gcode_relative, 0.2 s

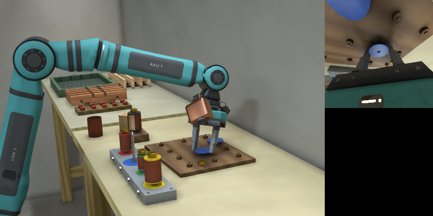R 715 -71 33, -25 -26 -93, 72 -70 0, 53. Camera 338 -1430 517, 18 95 -24, 98 -19 -5

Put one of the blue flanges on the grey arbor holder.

G91 G1 X-2.1 Y-0.8 Z11.5 A0.0 B0.1 C2.2 S43.1
